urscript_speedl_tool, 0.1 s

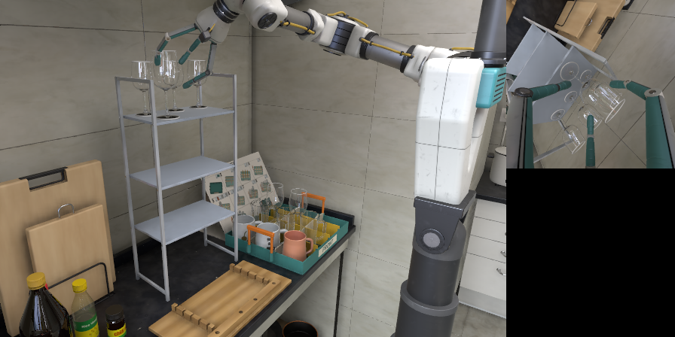R -207 53 1029, -66 64 39, -55 -77 33, 89, tips 0 -51 199, 44 25 200, -44 25 199. Base. Camera 746, 0 31 95, 100 -1 0

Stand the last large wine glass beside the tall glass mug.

speedl(in_tool([-0.004, 0.046, 0.052, 0.00, 0.00, 0.00]), a=5)
rq_move(126)
set_thumb([0.000, 0.000, 0.000])
set_index([0.000, 0.000, 0.000])
set_middle([0.000, 0.000, 0.000])
set_base([0.000, 0.000, 0.00])
